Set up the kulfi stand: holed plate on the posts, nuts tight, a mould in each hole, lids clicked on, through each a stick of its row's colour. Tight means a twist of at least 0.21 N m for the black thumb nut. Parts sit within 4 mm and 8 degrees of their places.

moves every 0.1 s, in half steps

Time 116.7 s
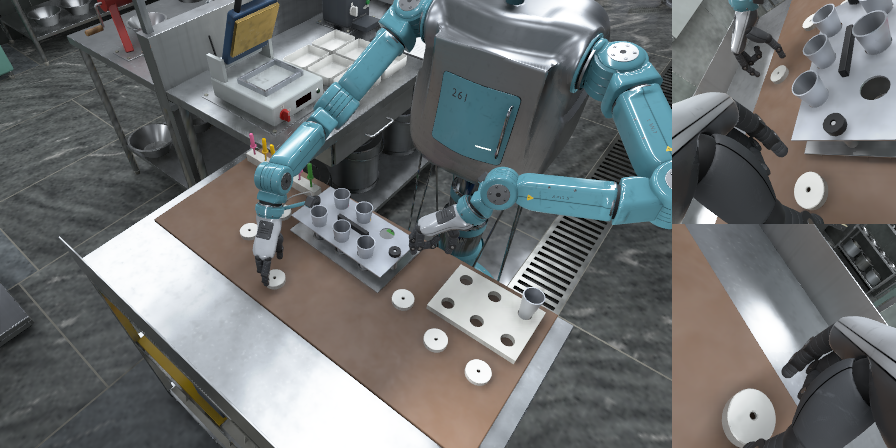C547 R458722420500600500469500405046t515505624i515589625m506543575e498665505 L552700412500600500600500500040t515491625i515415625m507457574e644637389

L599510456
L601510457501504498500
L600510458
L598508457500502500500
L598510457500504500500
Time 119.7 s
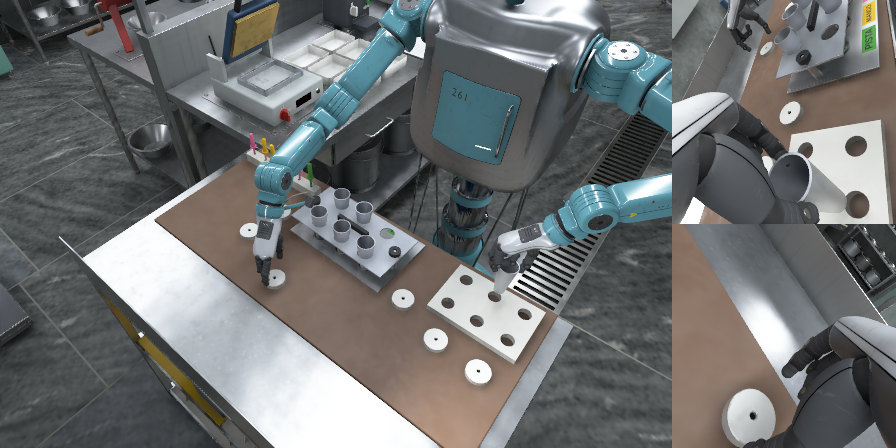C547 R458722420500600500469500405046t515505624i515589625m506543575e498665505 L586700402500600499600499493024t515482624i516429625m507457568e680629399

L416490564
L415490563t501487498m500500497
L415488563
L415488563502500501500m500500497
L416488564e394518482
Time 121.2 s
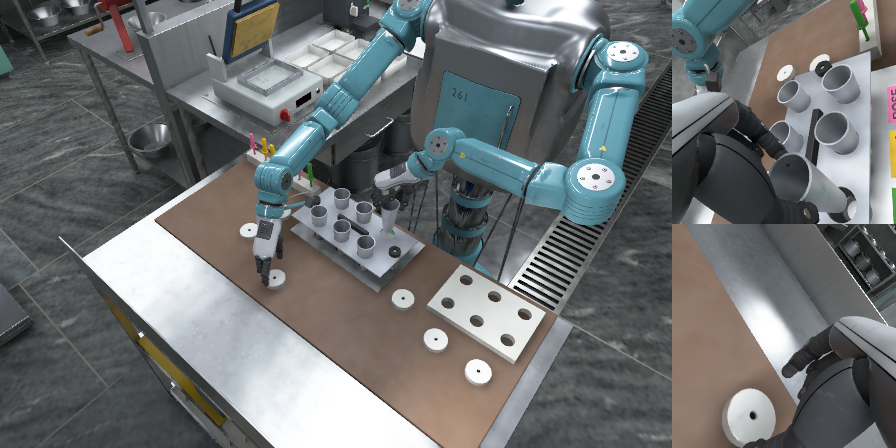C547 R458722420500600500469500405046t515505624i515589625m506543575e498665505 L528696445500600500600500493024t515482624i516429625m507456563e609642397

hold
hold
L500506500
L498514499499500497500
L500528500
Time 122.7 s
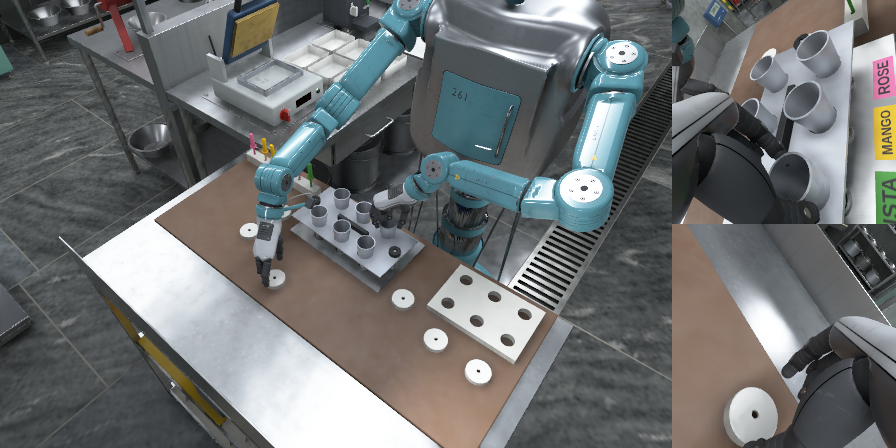C547 R458724420500600500469500405044t515507624i515588625m506543575e499665505 L528712444501600500600499493025t515482624i515429626m507455563e610650399

R500538500500502500500 Lt500501500i501500500
R500536500t500505500i500495500 Lt500502500i501499500
R500528500t500504500i500495500 Lt500502500i500498500
R500518500t500504500i500495500 L500494500t500502500i500498500
R500508500t500504500i500495500 L499472497t500505500i500493500m500501502
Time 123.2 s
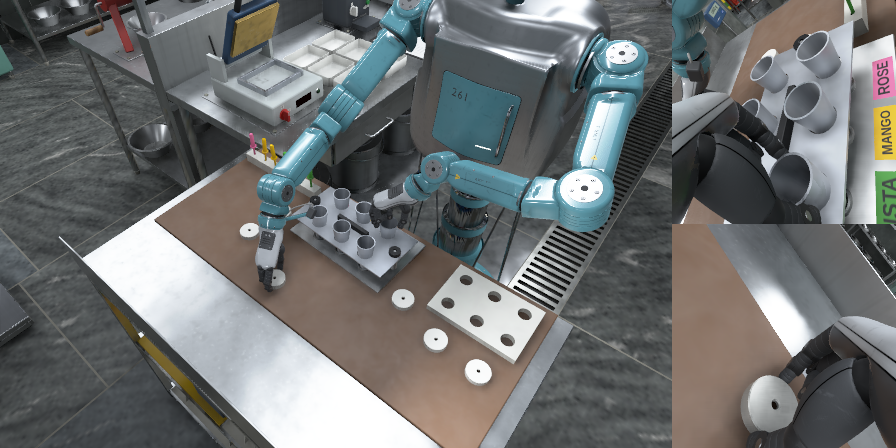C547 R458731420500600500468500405033t515514624i515580625m506543575e501665502 L528711444501600500600499492030t515485624i516426626m507455563e610650399

Ri500495500 L502450487500496500500t500510500i500488500m500501505
Rt500499500i500499500 L506446458500494500500t500510500i499487500m500502507
R500496500t500506499i500493499m500500498 L510458427500492500500t500506500m500501507
R502476501500496500500t501515498i501486498m500500497 L514488406500492500500m499500506
R503454502500492500500t502520497i502481496m500500497 L517516399500492500500e550488478
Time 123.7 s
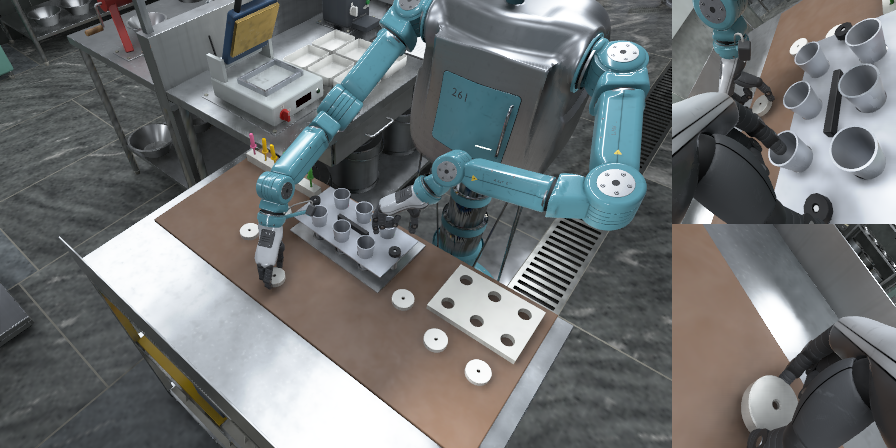C547 R458728420500600500470500405030t515516624i515577625m506544572e500665503 L531702428501600500600499499045t515495625i515412626m506457573e617643394

R514432507500486500500t501519497m500500497 L518532397500492500500e547494483
R529418514500482500500t501521497i502480496m500500497 L515538399500492500500m500500501e541498489
R548420525500480500500m500500497 L515550409500494500500
R563434535501480498500m501500497 L512564424499494502500
R576452541501482498500 L509568451499494502500
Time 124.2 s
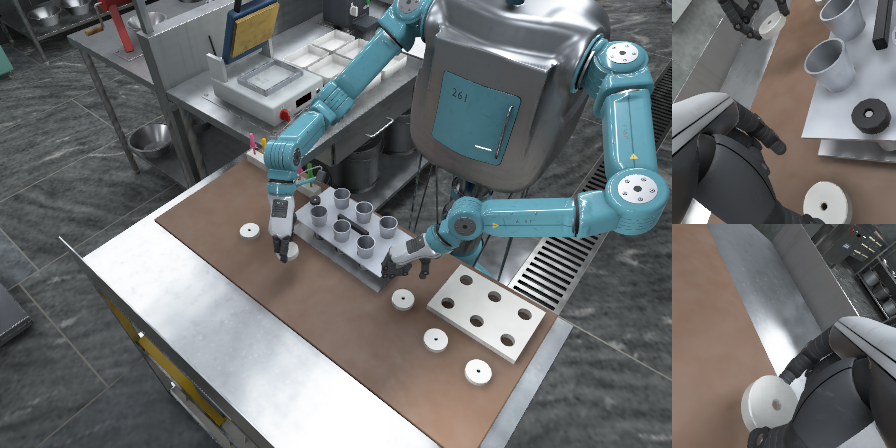C547 R469709426499600500486500401029t515516624i515577625m506544568e496669515 L535715404501600500600499505046t515495625i515412626m506457574e626644392

R582466543501484498500m500500497 L503560478500494500500
R586476543499484497500 L502536494
R588478544499484497500m500500497
R587478546501484498500
R584480544501484498500
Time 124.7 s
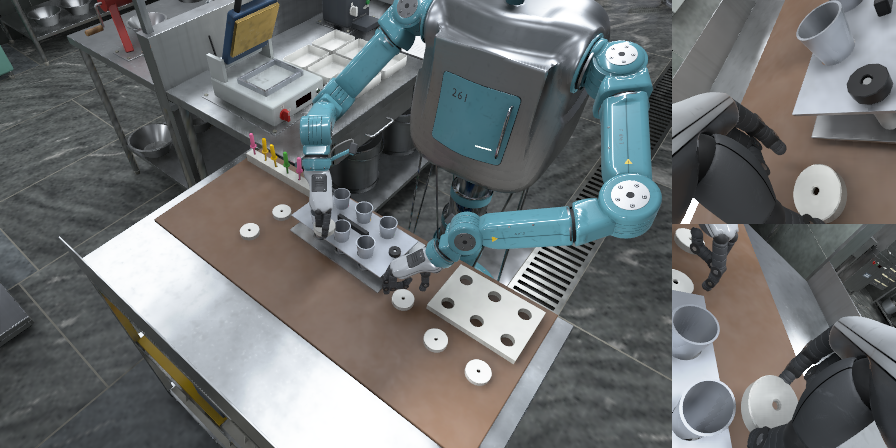C547 R492702438499600499500499400029t515516624i515577625m507544564e496676529 L535722403501600500600499507046t515495625i515412626m506457574e626649393

R564496533502486497500m500501498
R543510522502488497500
R522512510501492498500
hold
hold
hold
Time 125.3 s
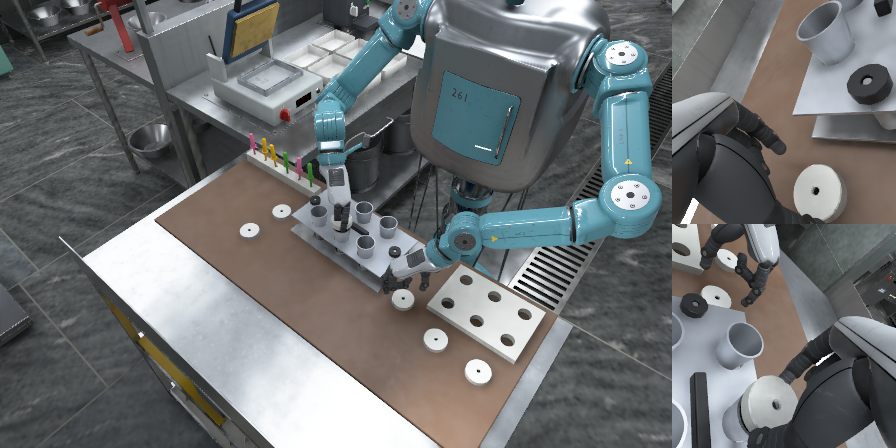C547 R500703442500600500507500400029t515516624i515577625m507545562e498678534 L535722403501600500600499507046t515495625i515412626m506457574e626649393

R499502502496500499500
R501506506487500498500
R501508510481500497500
R499510509481500497500
R498512506487500498500
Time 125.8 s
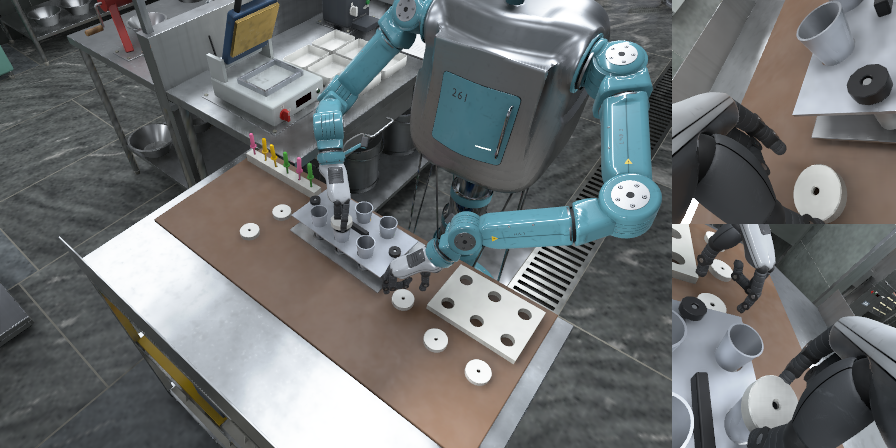C547 R500705443502599488507488401029t515516624i515577625m507545562e500680541 L535721403501600500600499507046t515495625i515412626m506457574e626648393

R500510500493500500500
R502506494
R501504491503500499500
R500504493509500501500
R501508496513500502500
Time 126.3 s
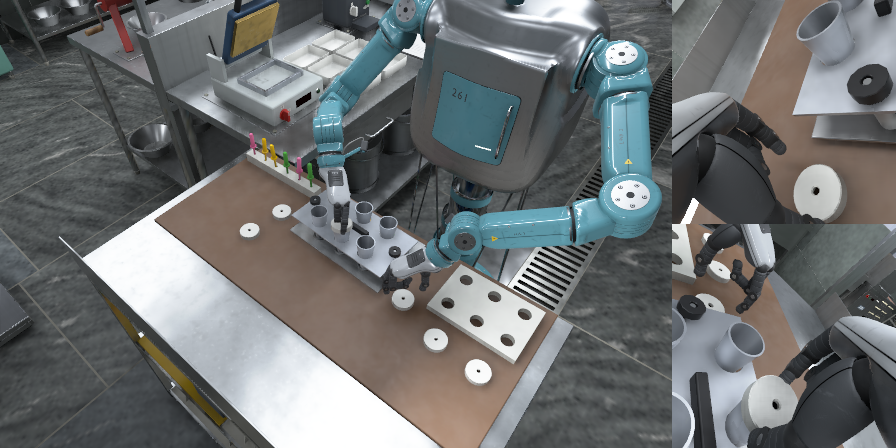C547 R500706442502599488507488401029t515516624i515577625m507545562e500681540 L535721403501600500600499507046t515495625i515412626m506457574e626648393

R501508496516500501500
R501508498516500501500
R500506500513500502500
R500504500509500501500
hold
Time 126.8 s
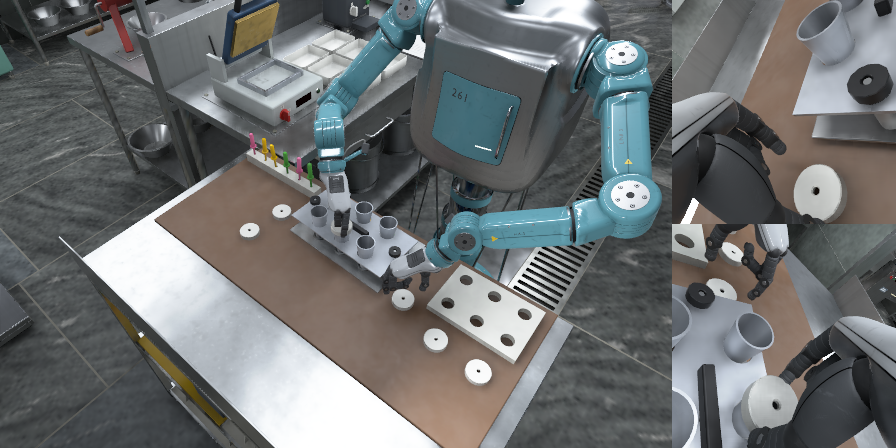C547 R500708442501600500507500400029t515516624i515577625m507545562e499679535 L535721403501600500600499507046t515495625i515412626m506457574e626648393

hold
R500500500500502500500t501516498i501485498 L500516500t500498500i500501500
Rt500505500i500495500 L500530500t500496500i500503500
Rt500499500i500501500 L499538502t500496500
R500500500t500499500 L499536502499500502500t500496500i500503500
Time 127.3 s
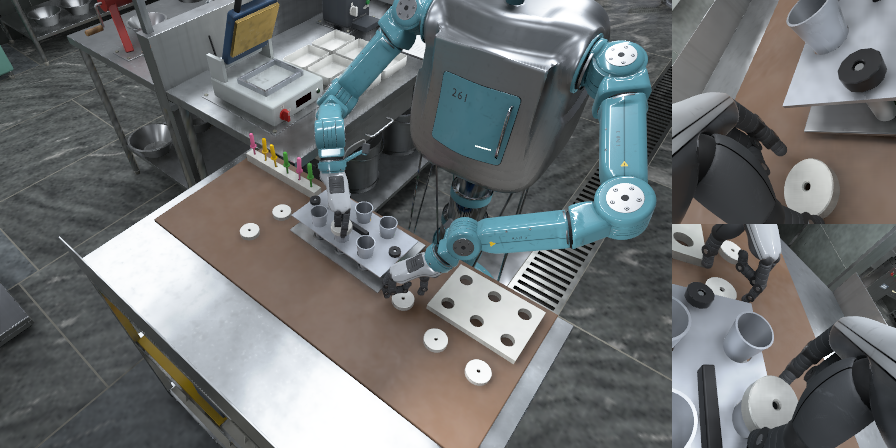C547 R500708442501600501506501400031t515515625i515578626m507545562e499679534 L535727403501600500600499507042t515492625i515414626m506457574e625651394

R500498500t500498500i500501500 L500528500t500496500i500503500
R500494500t500498500i500502500 L500518500i500503500
R500488500t500494500i500505500m500500502 L500508500t500497500i500504500
R500482500498498499500t500491500i500510500m500499506 Lt500497500i500504500
R501480496496498499500i500508500m500500507 Lt500497500i500504500
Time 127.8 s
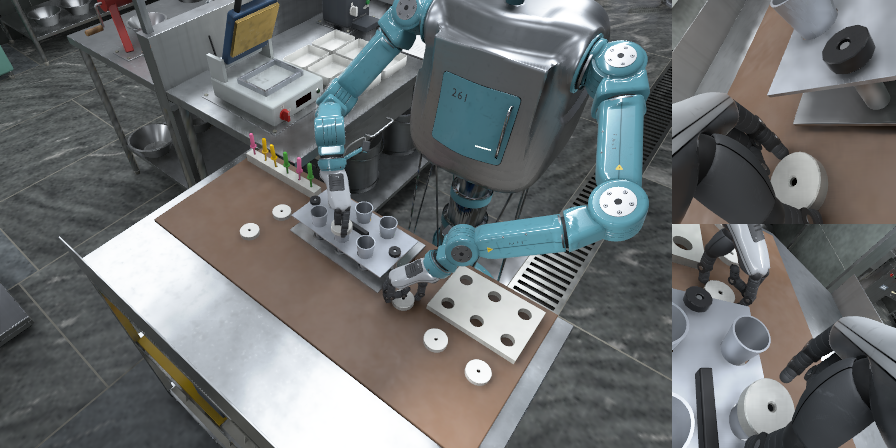C547 R500706442501600500507500400040t515509625i515584626m507544565e499679534 L535731403500600499600500507034t515487625i515419626m506457574e625654395

R501480488490500501500m500500506 L500496500t500497500i500505500
R502484472484500499500m500500506 L500474500t500496500i500505500
R502490461481500499500 L499448502e507468486
R501500462481500499500 L496422509t501489498i501511498m500500498e505456482
R500508471484500499500m500500501 L491410521t501481497i502518496m500500497e504456483
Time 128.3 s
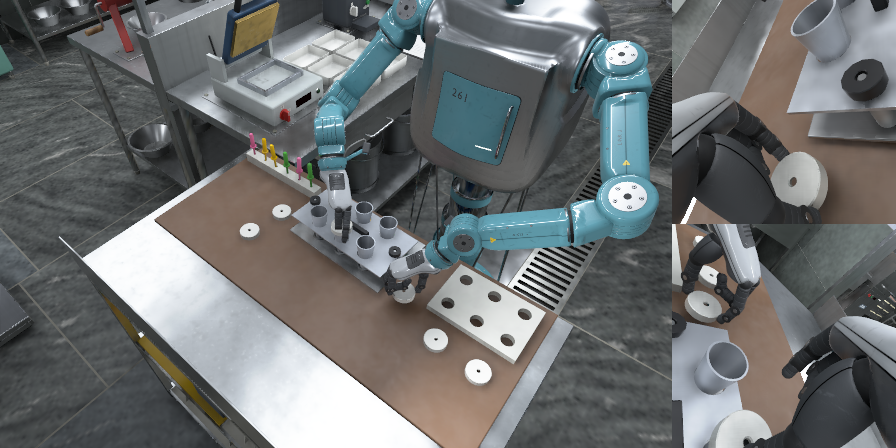C547 R500703434501599487507487401047t515504625i515589625m507544573e500680532 L535721404500600499600500507031t515486624i515422626m506457574e626648393

R501516484490500501500t500501500 L488422533t501480497i502519496m500500497e495466489
R501522496 L485444540t501478496i502520496m500500497
R500528500 L483458544m500500497
R499534502 L480466544m500500497
Rt501503500 L478476550m500500497
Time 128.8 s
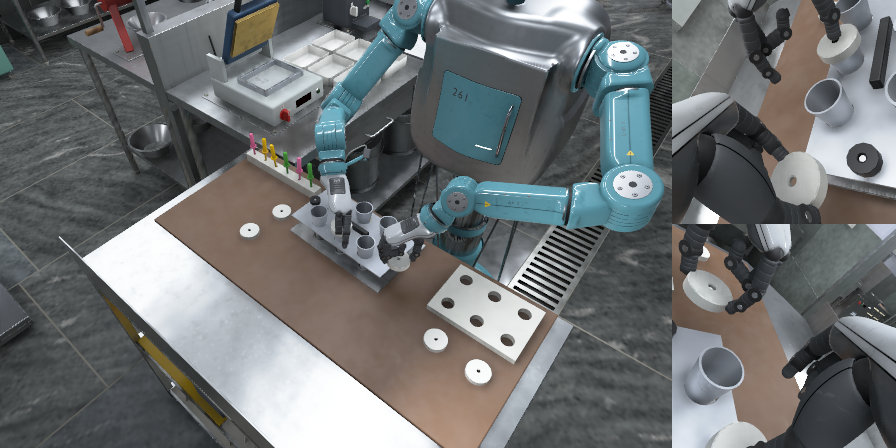C547 R500704432501599483507483402049t515502624i515589625m507544574e501681532 L531706414500600499600500507029t515485624i515423625m506456568e622643392

R501530503t501504500 L476482554
R499512502 L475486555t501479496m500500497
R499492502t501504501 L476488558
R492468504497500498500 L477488559m500500497
R479454510500500500500t500501500 L479488560e459500518
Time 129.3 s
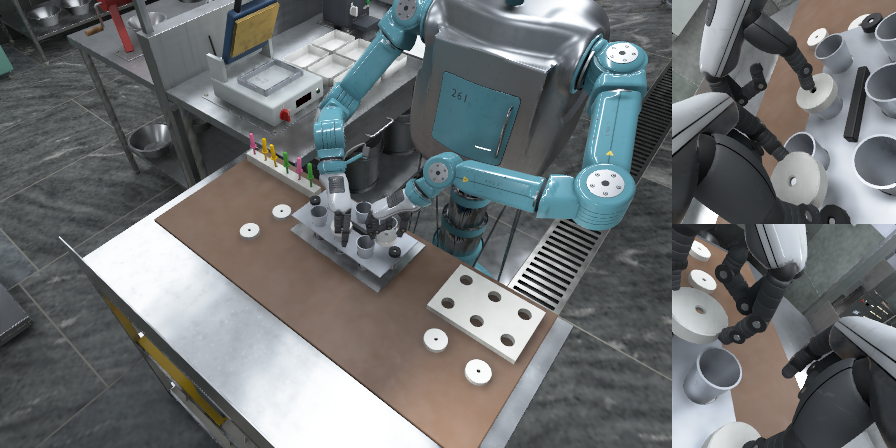C547 R500701432501599484507484401045t516506625i515589625m507544574e500680531 L525702430500600500600500507029t515485624i515423625m506456564e612644396

R448474523503500499500t499499500 L479490560m500499498e458498520
R422504534504500501500 L477490559
R407522542506500502500 L476492558
R406528540506500502500t500499500 L477492559
R406528540507500500500 L480492559
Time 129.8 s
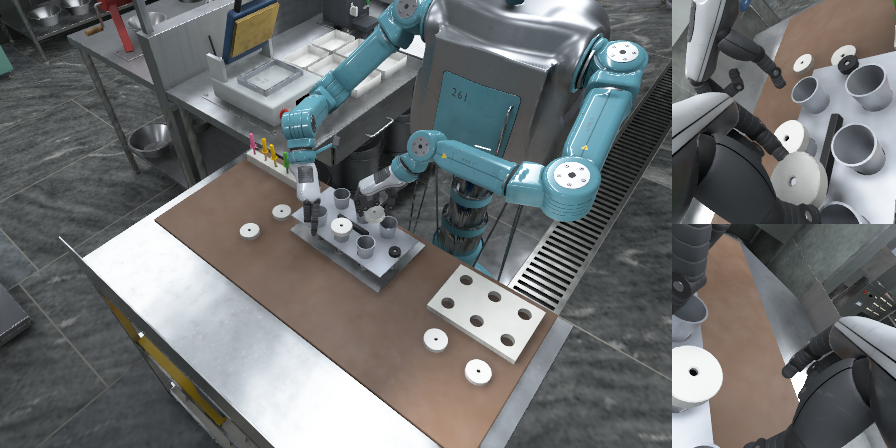C547 R480702441501599489507489401046t515505624i515589625m507544574e494674537 L519699446500600499600500507030t515485624i515423625m506455562e601645402

R407530542506500499500 L479494556
R407530542504500501500 L482504545
R407530542506500502500 L487514534
R408528540506500502500 L492522523
R408530540507502500500 L494524516
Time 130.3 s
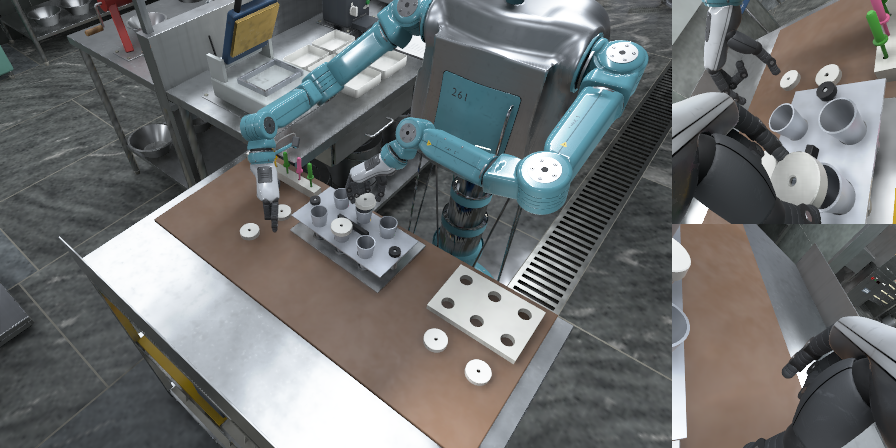C547 R455710452501600494507494400046t515505624i515589625m507544574e489668538 L515701457500600499600500507030t515485624i515423625m506455562e593648409

R410534541509502501500 L496518509
R417538538508500503500
R442544526
R471546512504500501500
R489532505
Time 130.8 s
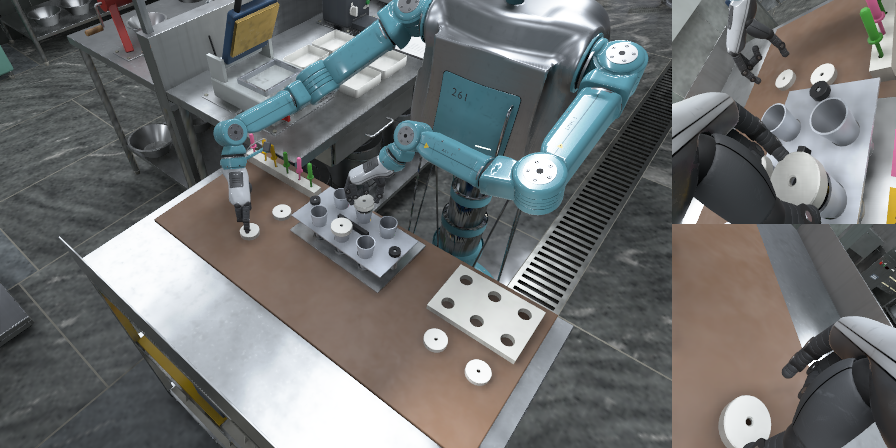C547 R438720460501600499507499400046t515505624i515589625m507544574e486663529 L514703458500600499600500507030t515485624i515423625m506455562e593649410

R497512501
hold
hold
L501500498501500503500e501496496
L506504499501500510500
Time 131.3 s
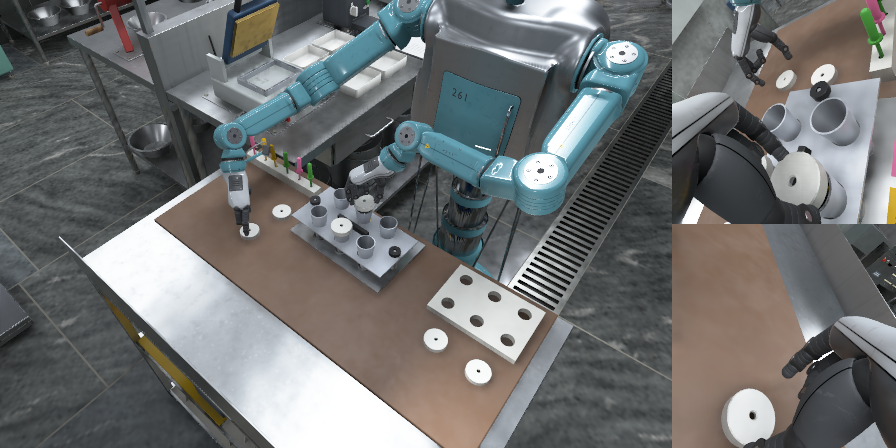C547 R437722461501600500507500400046t515505624i515589625m507544574e486663528 L514703458498600500600502507030t515485624i515423625m506455562e593649410

L509508501498500518500
L511510502497500522500
L506512502498500518500
L503510499501500510500
L497508501
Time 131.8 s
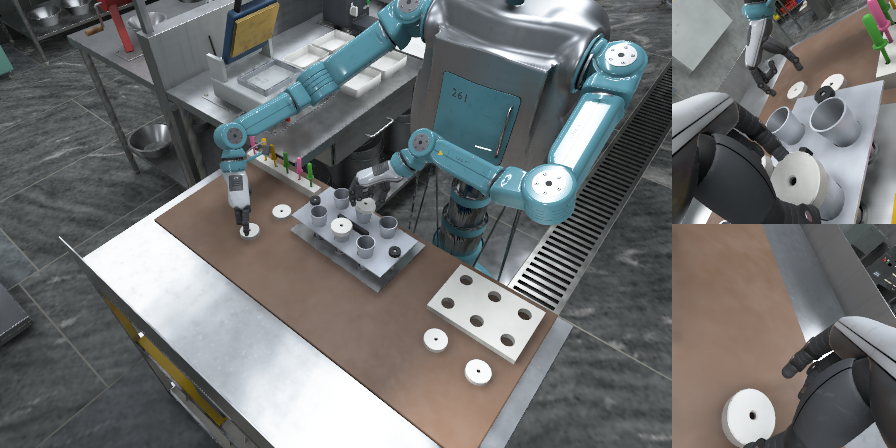C547 R437722461501600500507500400046t515505624i515589625m507544574e486663529 L515706458485599499599516507030t515485624i515423625m506455562e598654408

L493506500
L493506500499500494500
L496506499501500488500
L496508499501500484500
L496506499501500484500
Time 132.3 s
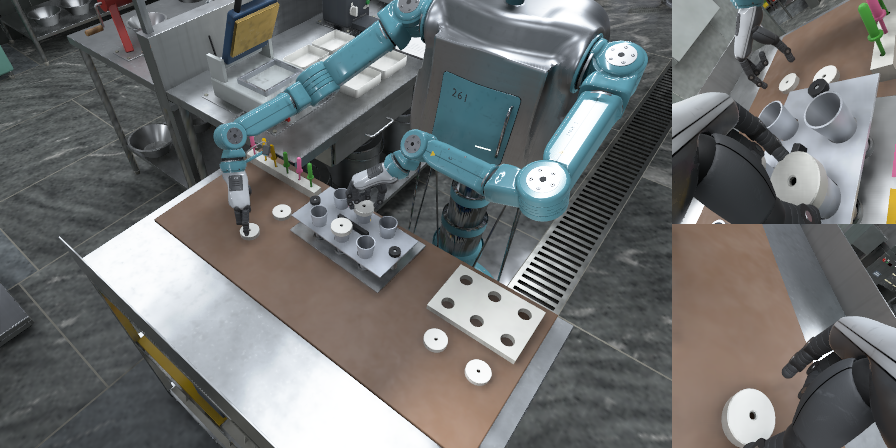C547 R437722461500600500507500400046t515505624i515589625m507544574e486663529 L514708458493600499600507507030t515485624i515423625m506455562e596653409

L497506501500500486500
L500506500501500488500
hold
hold
hold
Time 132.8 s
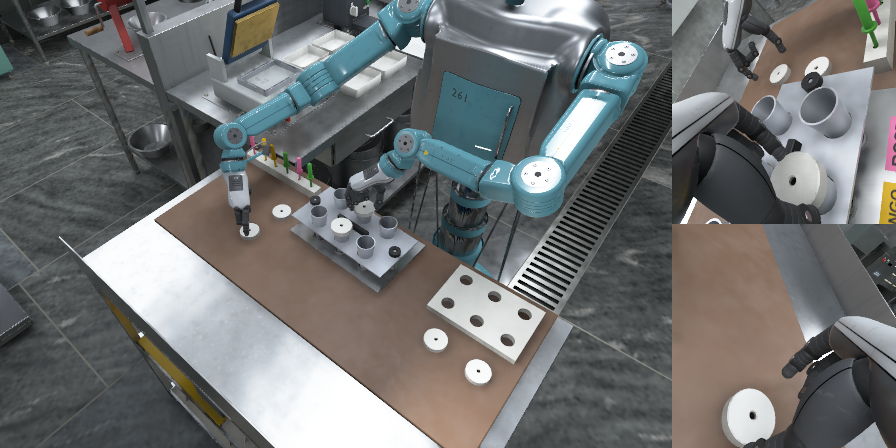C547 R437722461501600500507500400046t515505624i515589625m507544574e486663529 L514708458500600499600500507030t515485624i515423625m506455562e593652411

R500516500t500504500i500495500 L500500500500502500500t500489499i501510499
R500530500 Lt499500500i500501500
R501538498t500504500 L498500499500502500500t500501500i500499500
R501536498501500503500t500504500i500495500 Lt500501500i500499500
R500528500i500495500 L500498500t500502500i500498500
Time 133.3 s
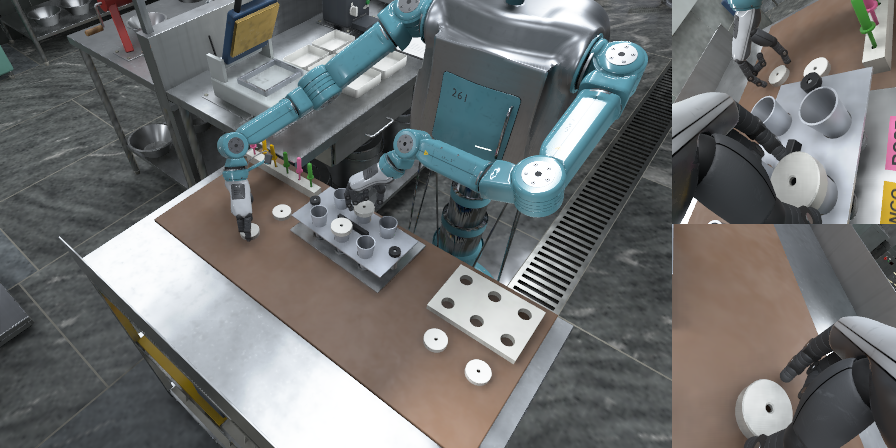C547 R437729460500600500507500400038t515510624i515582625m507544574e487664525 L514708458500600499600500505033t515487624i515421625m506455562e593651410

R500518500t500504500i500495500 L500496500t500502500i500498500
Rt500504500i500495500 L500488500500498500500t500508500i500491500m500501504e498488496
R500502500i500495500 L500482500t500508500i500491500m500502507
Rt500504500i500495500 L496480499499498504500m500501509
R499498502 L488480499501498510500t500502500
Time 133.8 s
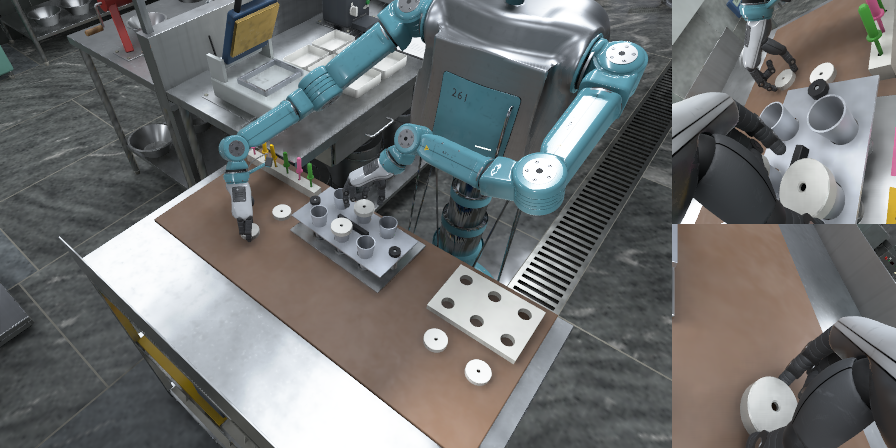C547 R437731460499600500507500400032t515513625i515577626m507544574e488664524 L513704458498600499600502507045t515495624i515412625m506457571e593649410

R500478500t501511499i501489498m500500498 L473484497499500516500m500499504
R504452498t501519497i502482496m500500497 L461490498499500519500m500499503
R517428499t501520497i502481496m500500497 L462500499499500519500
R533418498t501522496i502480496m500500497 L472508498500500514500m500500501
R547430495t502521496m500500497 L486516500499500509500
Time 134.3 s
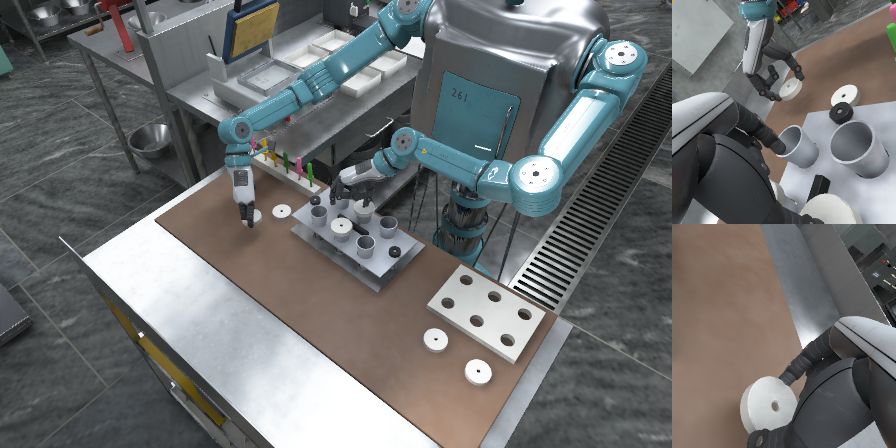C547 R442715460499600500507500400030t515515624i515575625m507544570e487665534 L505704457483599499598517507046t515495624i515411625m506456574e592652411

R555448493m500500497 L494522498
R559462494499500497500m500500497 L500528500
R560470492 L501532498500500500500
R563478492i503479495m500500497 Lt502498500
R566482491 L502528497
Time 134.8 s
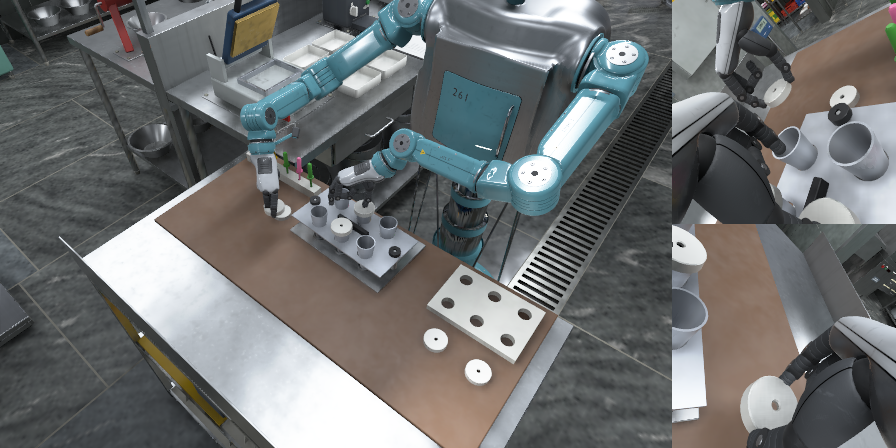C547 R459706458499600500507500400030t515515624i515576625m507544565e488668543 L504704458484599499599516506047t514496624i515411625m506456574e592653412

R569484491 L502510497t503498501
R569486491m500501498 L501490496t503497501e506494492
R568486492 L505468489499500504500e507480483
R568484492 L513454480501500503500t500499500
R563488492 L531472453501500498500t499501500
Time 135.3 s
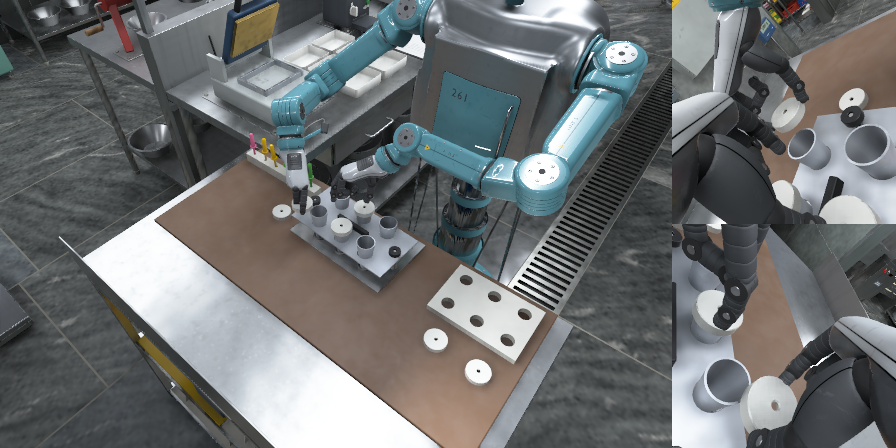C547 R477702456500600500507500400030t515515624i515575625m507545563e491671547 L506698454484599499598516507045t516494624i515411625m506456574e593649409

R555494493 L544496426499500497500
R542504494 L553514413501500496500e570488448
R531510497 L556522412501500496500e574486453
R517508499 L556524412501500496500
L556524412501500496500
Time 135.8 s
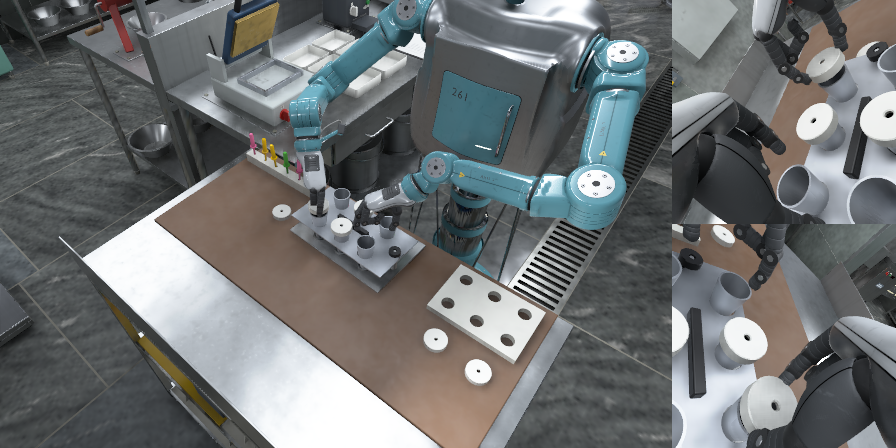C547 R486703455500600500507500400030t515515624i515575625m507545563e493673547 L521702431487599499599513507046t515495625i515411625m506456574e611646397

L556524412501500496500
R498500499 L556524412501500496500
L556522412499500494500e563476477
L554522411499500494500e558472481
L553522413501500496500e555476486
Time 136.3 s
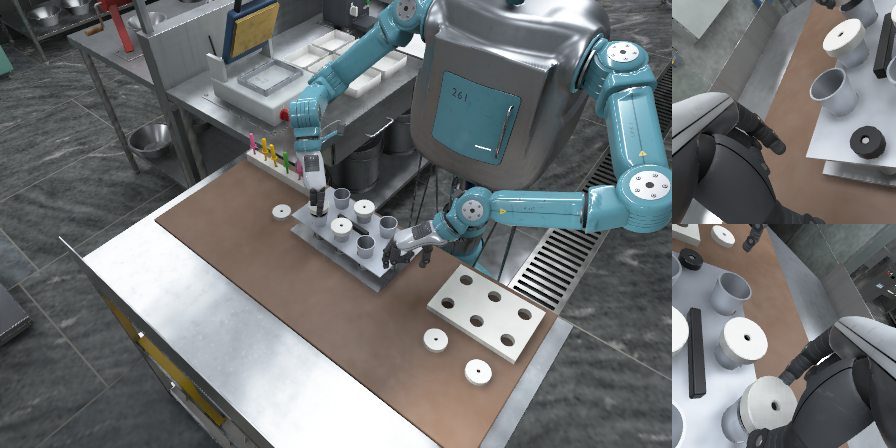C547 R486703455500600500507500400030t515515624i515575625m507545563e493673547 L536708408491600499599509506046t515495625i515411625m506456574e630641390

L555522414501500496500e550478490
L556524412501500496500e542474492
L554522411501500496500e538476494
L554522411501500496500e531480497
L556524412501500496500
